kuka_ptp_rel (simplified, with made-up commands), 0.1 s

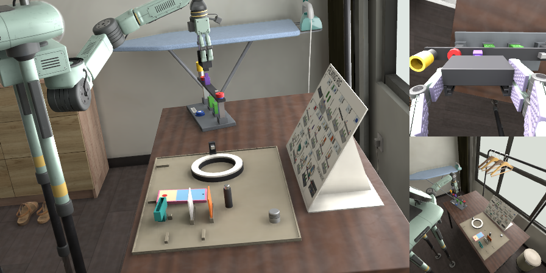R joints -51 108 78 70 76 106 -8, 797 135 1009, 1 0 -100, -26 -97 0, 81. Torso joints 605. Base. Camera -131 -1684 1497, 41 83 -38, 87 -48 -11

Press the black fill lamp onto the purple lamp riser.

PTP_REL {A1 0.07, A2 -0.40, A3 -0.27, A4 0.22, A5 0.53, A6 0.31, A7 0.02}
GRIP(71.0)
SET_torso({t1 -1.5})
